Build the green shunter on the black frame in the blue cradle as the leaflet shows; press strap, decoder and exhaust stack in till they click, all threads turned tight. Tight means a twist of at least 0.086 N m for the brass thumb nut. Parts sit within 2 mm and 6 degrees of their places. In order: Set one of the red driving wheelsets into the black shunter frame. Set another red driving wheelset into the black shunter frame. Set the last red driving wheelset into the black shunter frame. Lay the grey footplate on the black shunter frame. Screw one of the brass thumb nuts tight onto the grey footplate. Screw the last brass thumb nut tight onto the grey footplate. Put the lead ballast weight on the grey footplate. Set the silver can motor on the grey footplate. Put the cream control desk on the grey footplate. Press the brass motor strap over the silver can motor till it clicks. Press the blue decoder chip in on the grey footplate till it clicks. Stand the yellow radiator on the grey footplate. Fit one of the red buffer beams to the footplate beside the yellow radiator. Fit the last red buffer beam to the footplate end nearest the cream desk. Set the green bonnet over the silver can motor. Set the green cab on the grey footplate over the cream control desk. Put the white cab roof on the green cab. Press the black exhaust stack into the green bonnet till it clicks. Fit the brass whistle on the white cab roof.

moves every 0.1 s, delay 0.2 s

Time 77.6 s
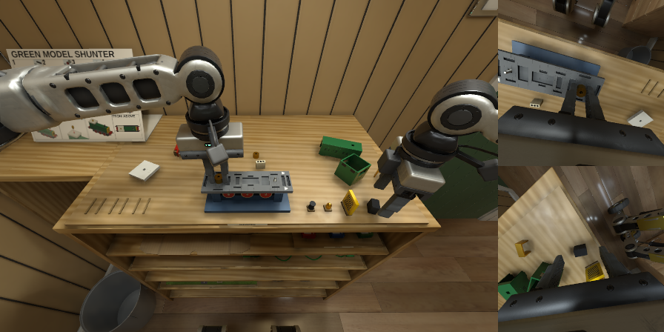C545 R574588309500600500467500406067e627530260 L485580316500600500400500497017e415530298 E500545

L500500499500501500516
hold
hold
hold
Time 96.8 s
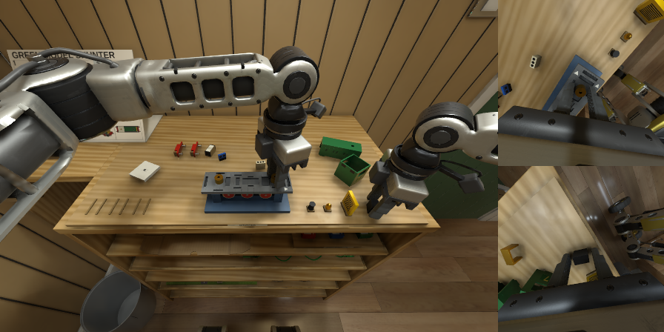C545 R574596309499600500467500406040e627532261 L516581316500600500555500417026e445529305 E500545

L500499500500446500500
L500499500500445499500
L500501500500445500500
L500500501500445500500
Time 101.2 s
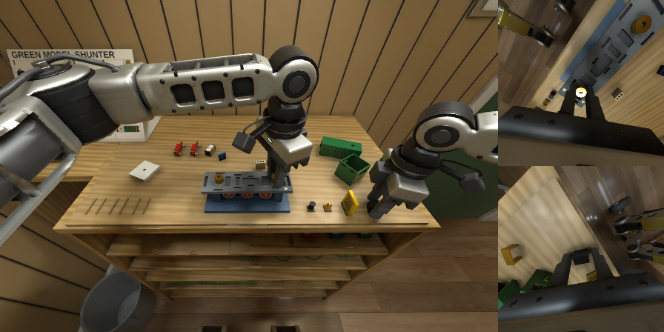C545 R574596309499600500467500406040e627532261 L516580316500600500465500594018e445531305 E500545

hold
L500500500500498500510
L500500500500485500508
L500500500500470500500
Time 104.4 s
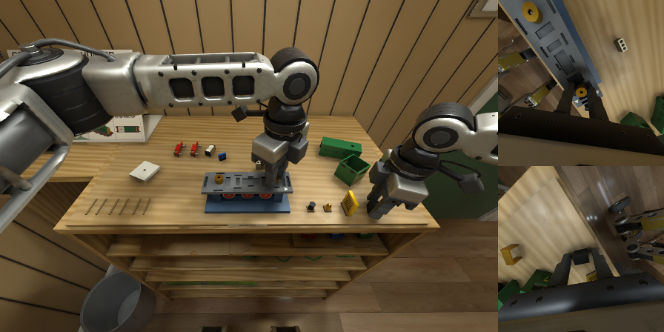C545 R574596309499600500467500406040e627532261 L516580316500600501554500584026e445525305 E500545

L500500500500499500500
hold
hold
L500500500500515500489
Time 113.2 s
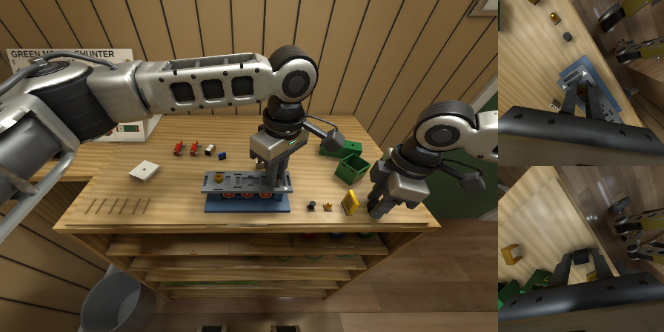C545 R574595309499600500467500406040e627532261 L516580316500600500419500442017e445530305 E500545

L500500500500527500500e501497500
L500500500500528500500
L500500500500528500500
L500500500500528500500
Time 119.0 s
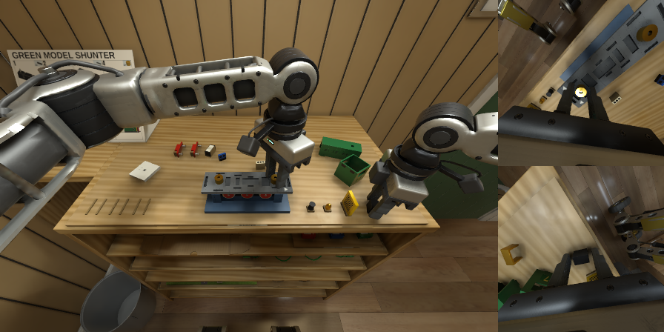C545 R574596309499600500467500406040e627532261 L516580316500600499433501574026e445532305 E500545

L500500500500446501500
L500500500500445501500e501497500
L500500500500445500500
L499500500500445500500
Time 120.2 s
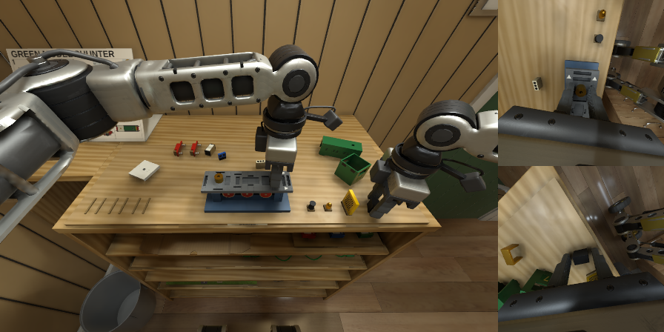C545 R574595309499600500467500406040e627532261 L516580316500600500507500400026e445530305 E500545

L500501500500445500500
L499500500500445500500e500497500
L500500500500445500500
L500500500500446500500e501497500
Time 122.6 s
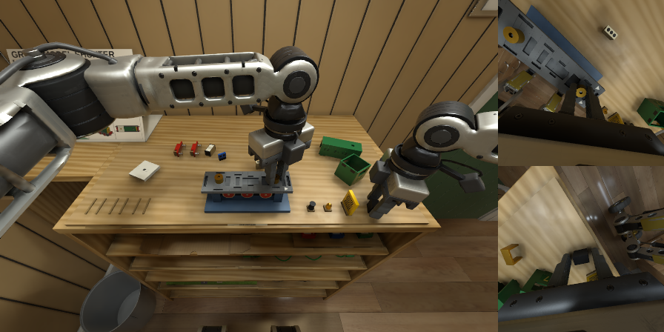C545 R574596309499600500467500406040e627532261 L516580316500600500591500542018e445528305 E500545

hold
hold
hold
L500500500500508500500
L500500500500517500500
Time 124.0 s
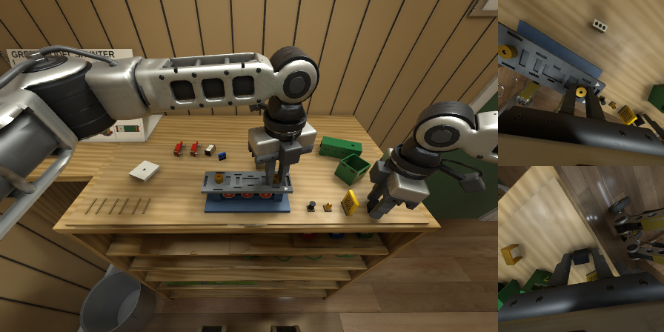C545 R574596309499600500467500406040e627532261 L516580316500600500595500531018e445529305 E500545

L500500500500513500500
L500500500500513500500
hold
L500500500500502500500
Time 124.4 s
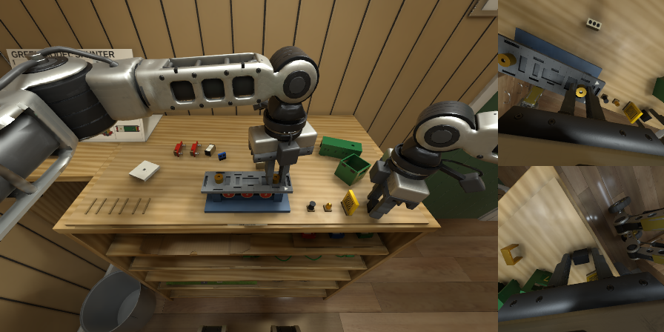C545 R574596309499600500467500406040e627532261 L516580316500600500599500517018e445529305 E500545

hold
hold
L500500500500506500500
L500500500500511500500
L500500500500513500500
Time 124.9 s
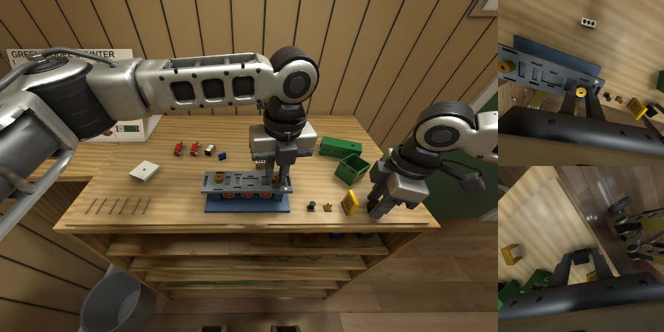C545 R574596309499600500467500406040e627532261 L516580316500600500599500512018e445529305 E500545

L500500500500512500500
L500500500500507500500
hold
hold
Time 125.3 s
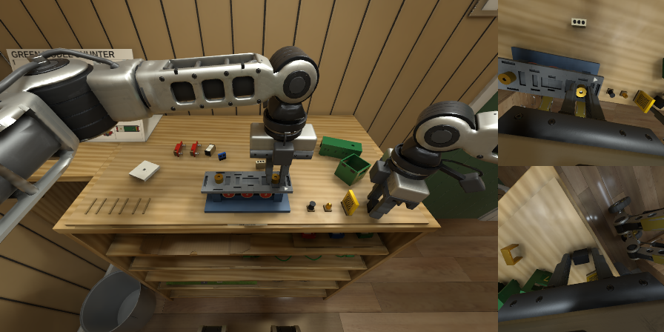C545 R574596309499600500467500406040e627532261 L516580316500600500600500494017e445530305 E500545

L500500500500505500500
L500500500500511500500
L500500500500513500500
L500500500500512500500
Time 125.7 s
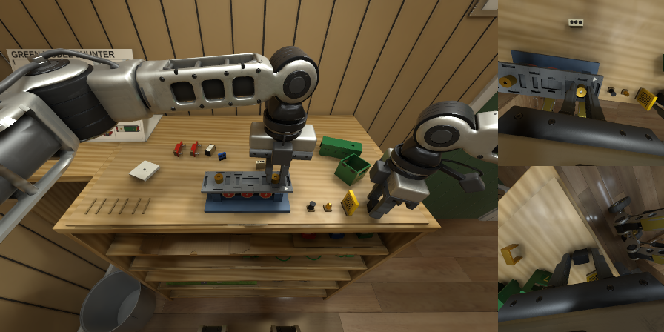C545 R574596309499600500467500406040e627532261 L516580316500600500599500488017e445530305 E500545

L500500500500508500500
L500500499500504500500
hold
hold
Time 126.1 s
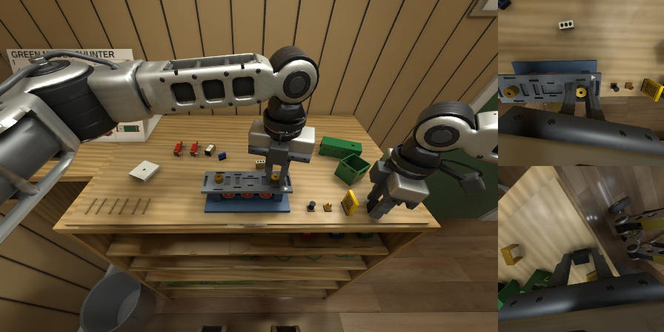C545 R574596309499600500467500406040e627532261 L516580316500600500597500475017e445530305 E500545

R500500500500500500480 L500500500500501500515
hold
L500500500
hold
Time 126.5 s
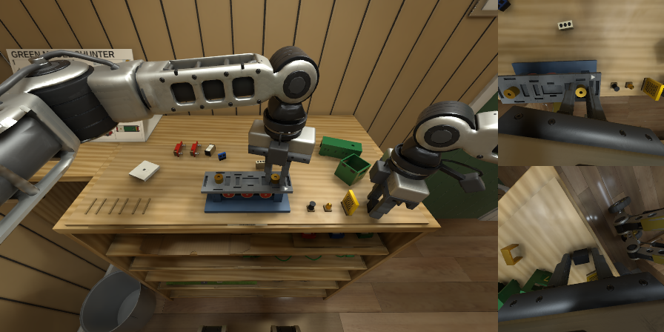C545 R574596309499600500467500406025e627532261 L516580316500600500597500474032e445530305 E500545

L500497500
R500500500500500500494 L500490500e501492500
R499496500 L498486502e497488499
R498490500 L493488506e494491499
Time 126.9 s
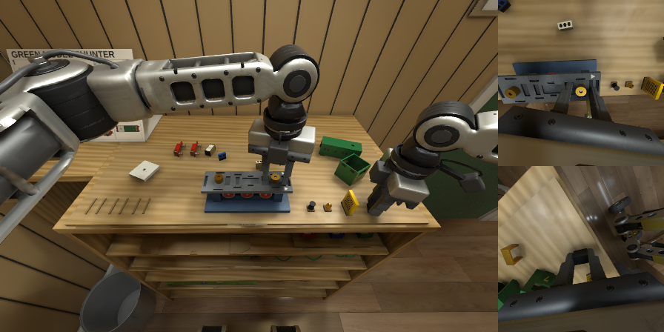C545 R574596309499600500467500406025e627532261 L516579316500600500597500474032e445529305 E500545

R492480501500499500500 L484494515
R480468503500497500500 L474499525
R466464504500494500500 L465507534500501500500
R453467506500491500500 L460512539500502500500
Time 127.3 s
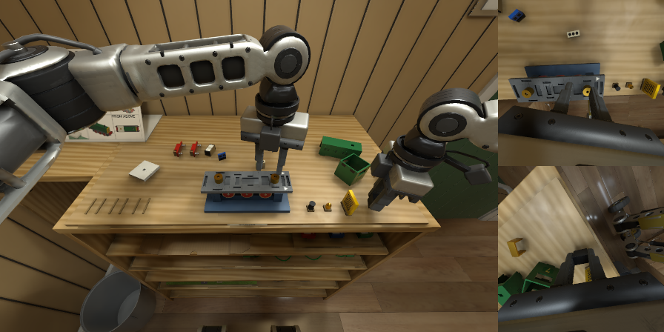C545 R569587310499600500469500405025e625529264 L509575322500600500597500474032e439527304 E500545

R445473507500489500500e468481545 L458515540
R441479507500489500500 L458517540500502500500
R440485507500489500500 L458517540
R438490507500489500500 L459517540500502500500
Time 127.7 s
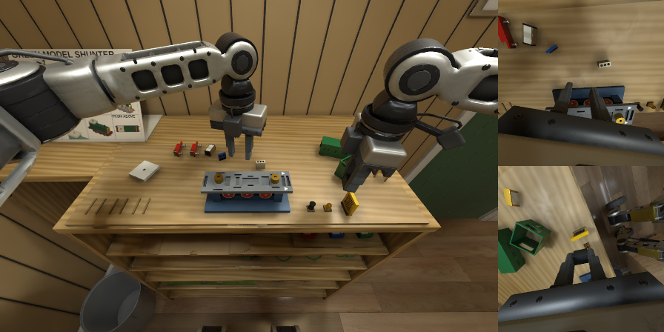C545 R547575312500600500483500401025e612522282 L491581339500600499596500471032e429531303 E500545

R440495507500490500500 L462515536
R444498507500492501500e452493528 L467513531501501501500
R454500506500494501500 L476508523
R469501504 L487505513
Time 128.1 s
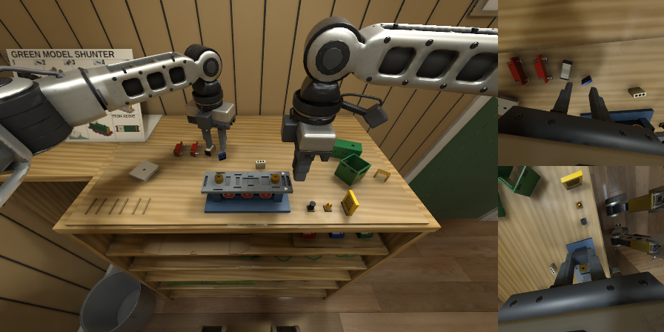C545 R521572315500600499498499400025e591519297 L475588355500600499595500470032e426534302 E500545

R482502502501498501500 L495502506
R491501502 L499500502
R496501501500500500500
hold
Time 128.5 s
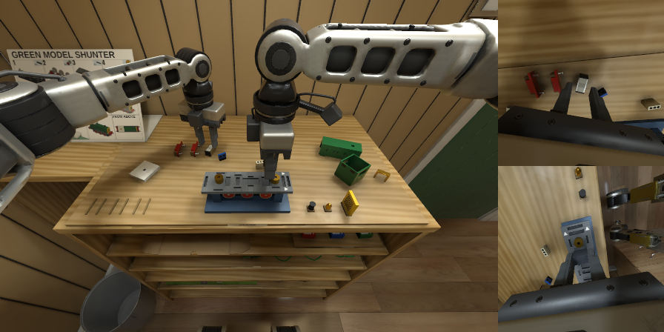C545 R511573316500600500502500400025e582519301 L471590359500600500595500469032e426535302 E500545

hold
L500500500
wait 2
R501505500 L501506501
R501510500 L502513502500501500500
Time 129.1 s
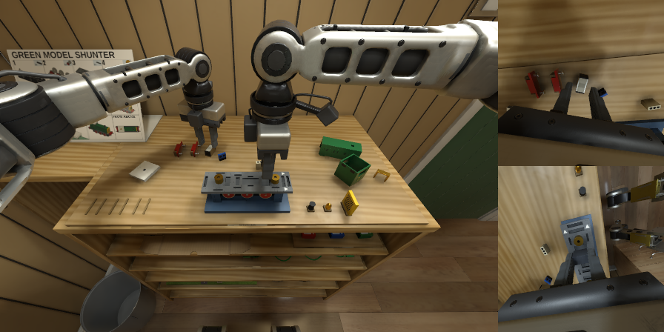C545 R511573316500600500502500400025e581519301 L471590359500600500595500469032e426535302 E500545

R500512500 L501516501
R500511500 L500514500
R500508499501500500500 L500509499
R500505500
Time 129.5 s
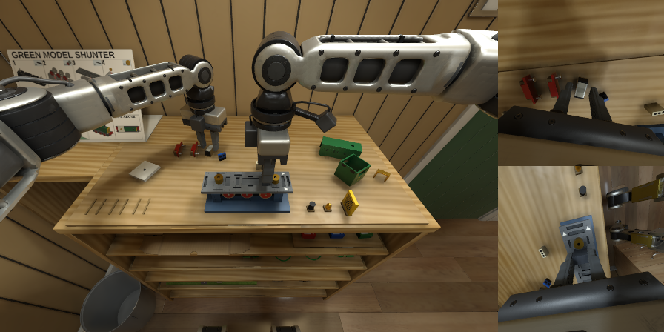C545 R511578316500600500501500400025e581521302 L471595359500600500595500468032e427538302 E500545

R501503500 L500500500
hold
hold
hold
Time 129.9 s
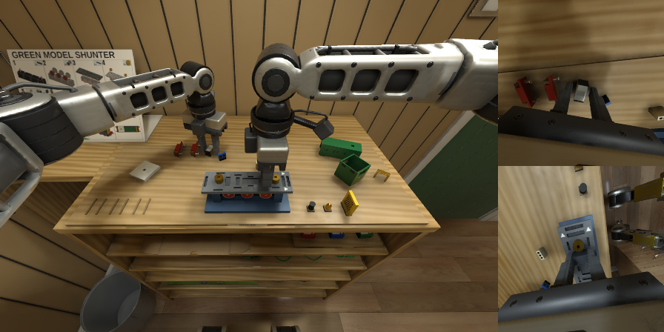C545 R511579316500600501501501400025e582522302 L471596359500600500595500468032e427539302 E500545

hold
R500501500500500499518 L500500500500500500481
hold
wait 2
R500495500
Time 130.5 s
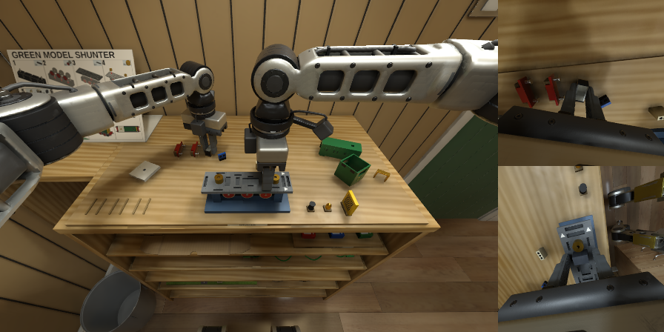C545 R511580316500600501501501400043e581522302 L471596359500600500595500468017e427539302 E500545

R500487500 L500500500500500500495
R503483501 L501497500e500496500
R508483502 L501491499e499493500
R521486504 L506483492500505500500e496491499
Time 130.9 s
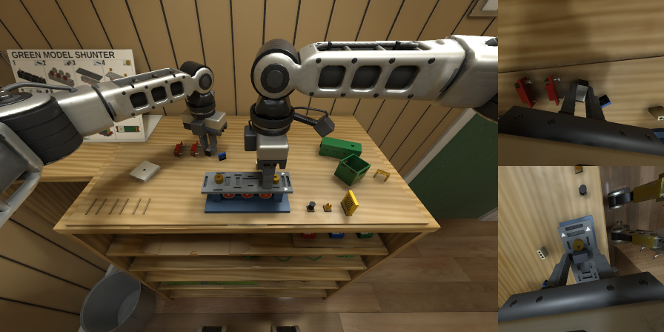C545 R511576316501600501501501400043e582520301 L471596359500600500595500468017e427538302 E500545

R538491507500498500500 L514476481500513500500e492487498
R553495511499492500500e543501478 L523470469500525500500
R562498512499482500500 L530467459500537500500
R565500513500474500500 L533468453499545500500
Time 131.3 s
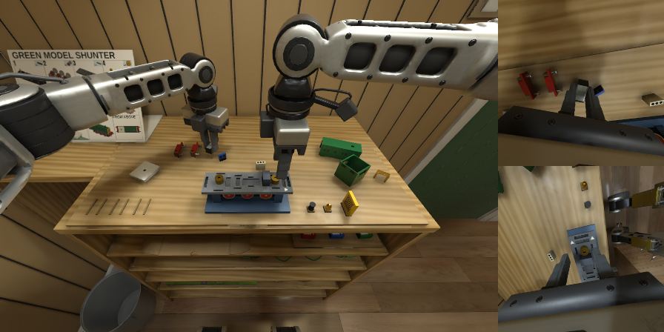C545 R523571319500600501504501400043e595519295 L476587353500600501590500455017e424532301 E500545

R566504513500468500500 L535472450499549500500
R566506514500465500500 L536477450499547500500
R566509513500465500500e529509469 L535482451499541500500
R565512513500467499500e524507471 L530489459499531500500
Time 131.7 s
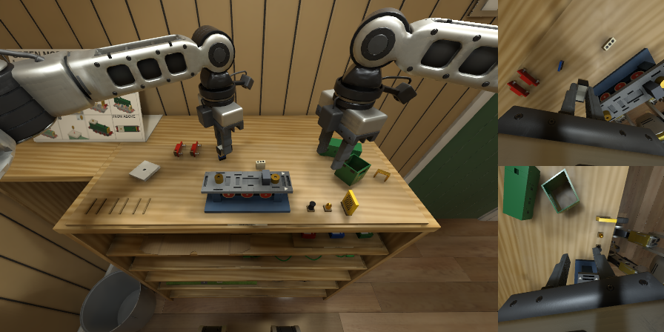C545 R552571325499600500543501410043e613524282 L490575333500600501542501409017e426527302 E500545

R564516513500470499500e518509476 L521496471499519500500
R557522512500478499500e514511480 L513499483499509499500
R547528510500489500500e510511485 L507501491500503499500
R532527507e505508492 L503501496
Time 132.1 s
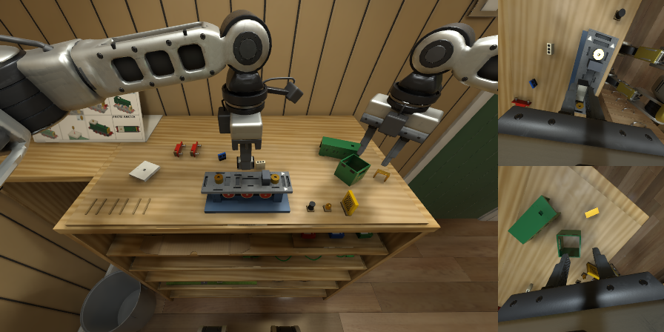C545 R580578331500600500579500439043e621528271 L501571317500600500503500400017e432526303 E500545

R515521503501499499500
R504511502
R500504500
R499501500500500500500
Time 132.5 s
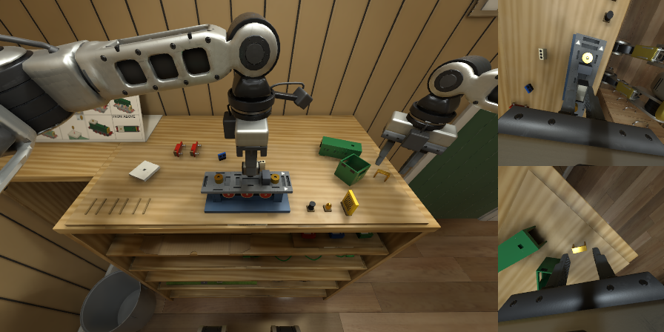C545 R591588334500600500583500444043e623531269 L503571316500600500501500400017e432526303 E500545

hold
hold
hold
R500500500 L500506500
L500513500500500501500
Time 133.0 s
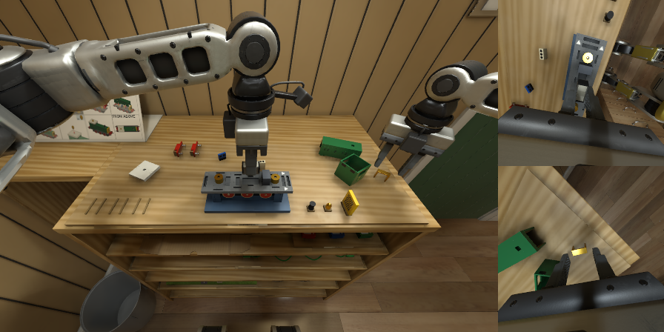C545 R591588334500600500583500444043e623531269 L503571316500600500501500400017e432526303 E500545

L499517500
L500516500
L500513500
L500508500
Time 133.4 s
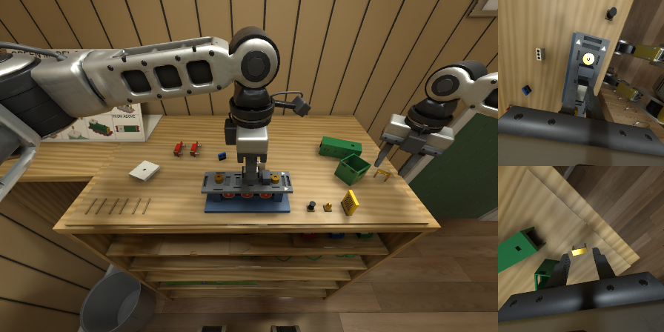C545 R591588334500600500583500444043e623531269 L503577316499600500502500400017e432529303 E500545

L500504500
hold
hold
hold
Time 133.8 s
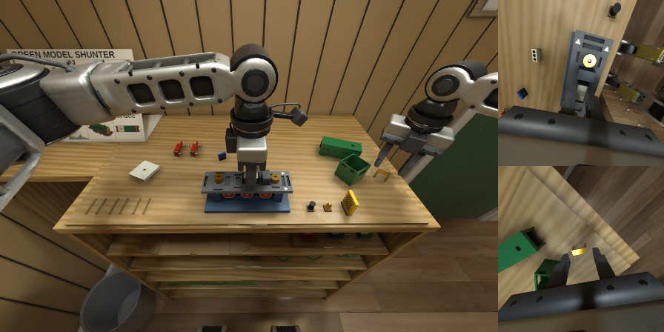C545 R591588334500600500583500444043e623531269 L503580316499600500502500400017e432531303 E500545

hold
L500500500
hold
hold
hold
L500500500500500500523
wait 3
L500497500
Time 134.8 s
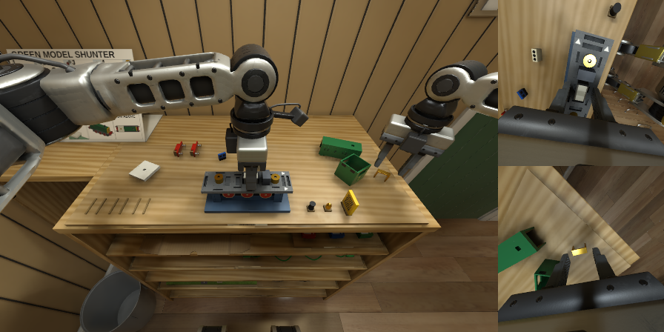C545 R591588334500600500583500444043e623531269 L503580316499600500502500400040e432531303 E500545

L500491500
L500485502500503500500
L502482507500508500500
L504485515500516500500
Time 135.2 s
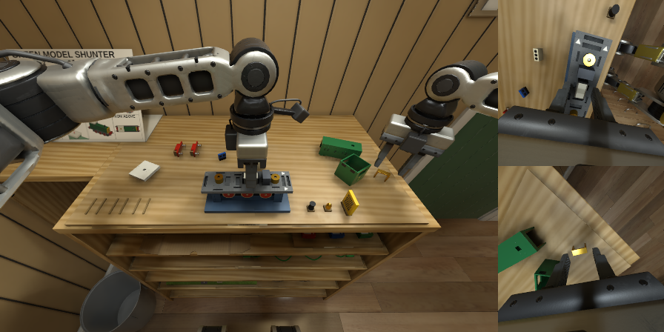C545 R591588334500600500583500444043e623531269 L503576316500600500500500400040e432529303 E500545

L507497524500530500500
L507508529500541500500
L507515528500546500500
L507517526500548500500e512506501
